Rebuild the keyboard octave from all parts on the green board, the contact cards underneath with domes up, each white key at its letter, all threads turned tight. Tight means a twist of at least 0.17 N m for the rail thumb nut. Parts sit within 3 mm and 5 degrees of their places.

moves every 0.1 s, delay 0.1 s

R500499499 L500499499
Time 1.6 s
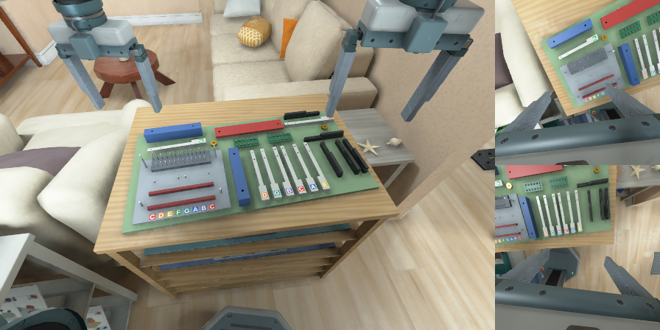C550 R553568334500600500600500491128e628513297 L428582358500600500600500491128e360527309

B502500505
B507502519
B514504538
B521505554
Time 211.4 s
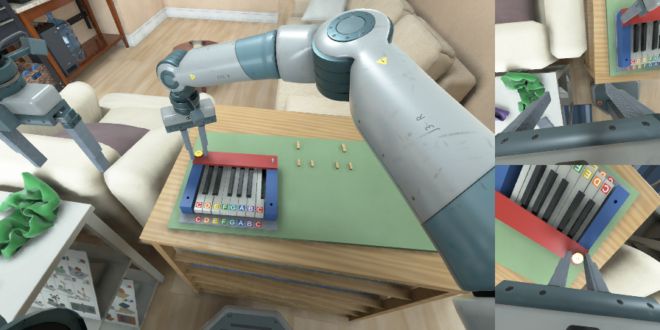C550 R460630365500600500410500456030e536540332 L406593324500600500600500491128e338541276

R501499499500419500500
R501499499500420500500
R501499499500420500500
R501499499500420500500e500507500
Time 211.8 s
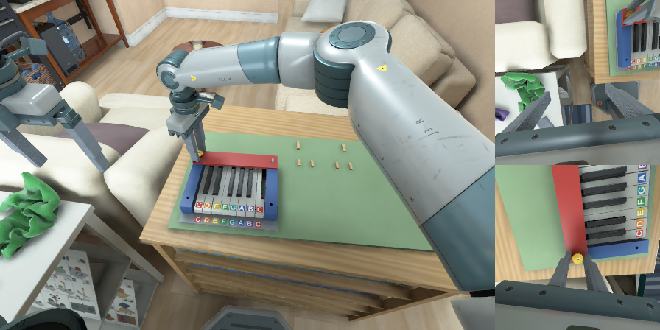C550 R460630365500600500474500404030e537544333 L406593324500600500600500491128e338541276

R501499499500420500500
R501500499500420500500
R501499499500420500500
R501499499500419500500
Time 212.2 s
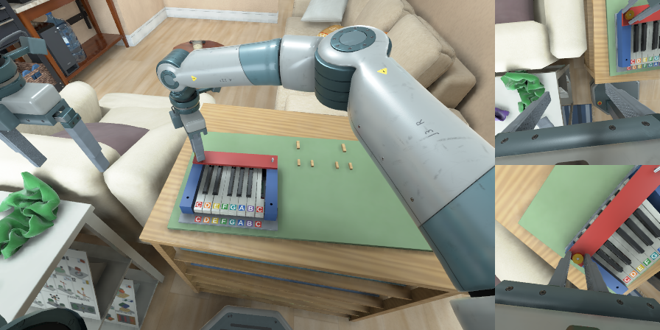C550 R460630365500600500554500416030e538546333 L406592324500600500600500491128e338541276

R501499499500419500500
R501499499500419500500
R501499499500420500500
R501499499500420500500
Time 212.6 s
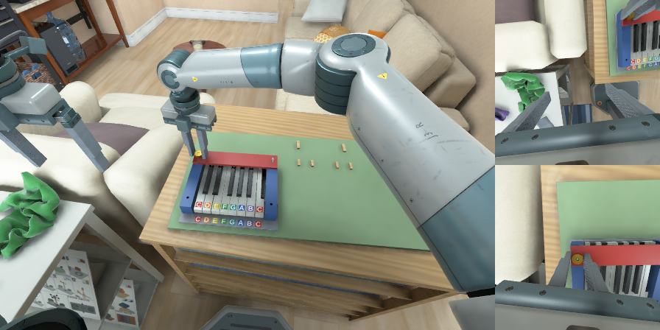C550 R460630365500600500599500485030e538548333 L406592324500600500600500491128e338541276

R501499499500421499500
R501499499500427499500
R500498499500436500500
R500499498500456500500
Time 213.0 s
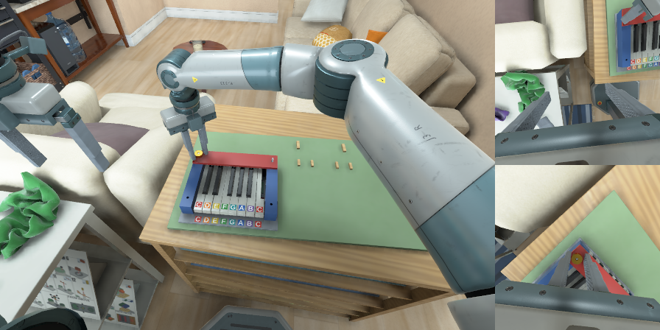C550 R460630365500600500579500561030e538550334 L406592324500600500600500491128e338541276

R501499498500475500500
hold
hold
R501499499
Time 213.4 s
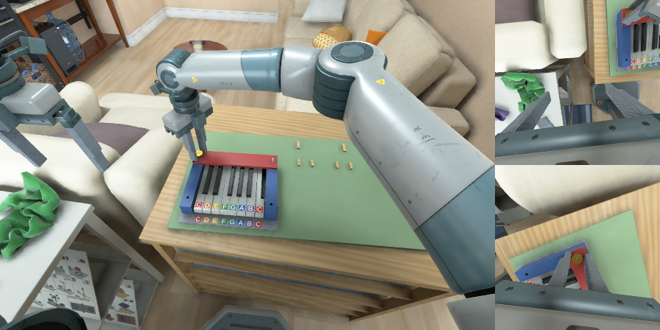C550 R460630365500600500558500582030e538551334 L406592324500600500600500491128e338541276

hold
R501499499500500500470
R501499499500502500500
R501499500501506500500
R501499499500520500500
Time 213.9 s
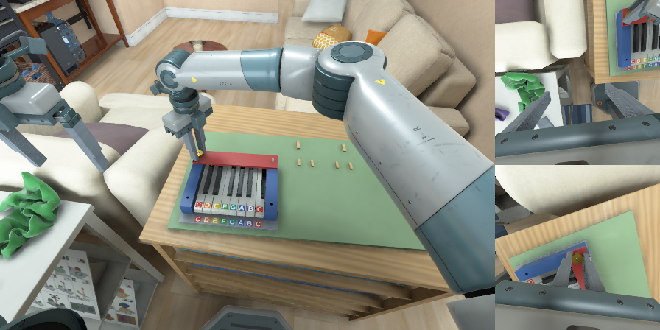C550 R460630365501600500558500582023e538551334 L406592324500600500600500491128e338541276

R501499499501536500500
R501499499501554500500e497494499
R501499499501567500500
R501499499501575500500
